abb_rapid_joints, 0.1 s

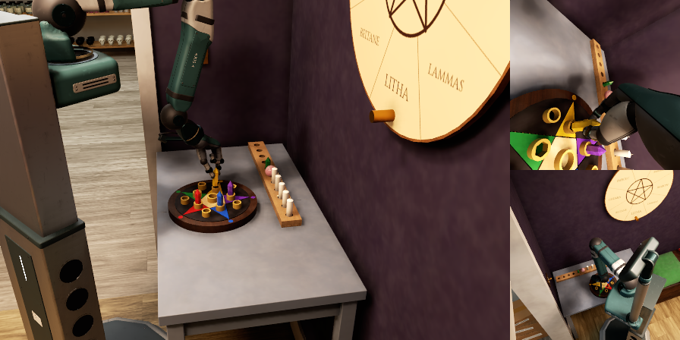R joints 21 76 124 -59 -30, 405 -137 93, -2 -32 -95, 100 4 -3, 3, tips 15 35 124, 16 60 126, 7 45 63. Torso joints 895. Base. Camera -519 -1061 782, 68 56 -46, 64 -77 1
MoveAbsJ [21.0,75.9,124.0,-58.8,-30.0], vmax, fine, tool0;
g_MoveTo 2.6;
Set_thumb [15.2,34.7,124.5];
Set_index [16.3,59.8,125.9];
Set_middle [6.9,44.9,63.0];
Set_torso [895.1];
Set_base [0.0,0.0,0.0];

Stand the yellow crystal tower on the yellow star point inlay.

MoveAbsJ [20.9,76.7,123.3,-58.9,-30.0], vmax, fine, tool0;
g_MoveTo 0.0;
Set_thumb [17.3,50.6,119.2];
Set_index [18.7,42.4,119.6];
Set_middle [6.8,44.9,63.5];
Set_base [-0.2,0.0,0.0];
